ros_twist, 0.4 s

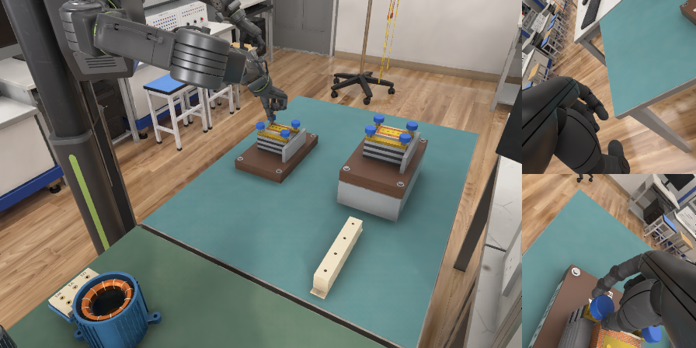R 475 -82 109, 0 0 -100, 77 64 0, 1, tips 1 29 105, 26 49 105, 6 37 59, -8 34 54, -18 34 49. L 453 289 181, 0 0 -100, -93 38 0, 16, tips 14 -20 90, 14 -59 92, 5 -36 62, -8 -34 55, -18 -33 50. Base. Camera 354 -1074 617, 7 81 -58, 99 -11 -3

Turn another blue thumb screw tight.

right_twist: {linear: {x: 0.000, y: 0.000, z: 0.000}, angular: {x: 0.00, y: 0.00, z: 0.00}}
right_gripper: {position: 0.000}
right_thumb: {thumb_x: 0.011, thumb_y: -0.004, thumb_z: -0.003}
right_index: {index_x: -0.001, index_y: 0.004, index_z: -0.002}
right_middle: {middle_x: 0.000, middle_y: 0.000, middle_z: 0.000}
right_ring: {ring_x: 0.000, ring_y: 0.000, ring_z: 0.000}
right_little: {little_x: 0.000, little_y: 0.000, little_z: 0.000}
left_twist: {linear: {x: 0.000, y: 0.000, z: 0.000}, angular: {x: 0.00, y: 0.00, z: 0.00}}
left_gripper: {position: 0.015}
left_thumb: {thumb_x: 0.000, thumb_y: 0.000, thumb_z: 0.000}
left_index: {index_x: 0.000, index_y: 0.000, index_z: 0.000}
left_middle: {middle_x: 0.000, middle_y: 0.000, middle_z: 0.000}
left_ring: {ring_x: 0.000, ring_y: 0.000, ring_z: 0.000}
left_little: {little_x: 0.000, little_y: 0.000, little_z: 0.000}
cmd_vel: {linear: {x: 0.000, y: 0.000}, angular: {z: 0.000}}
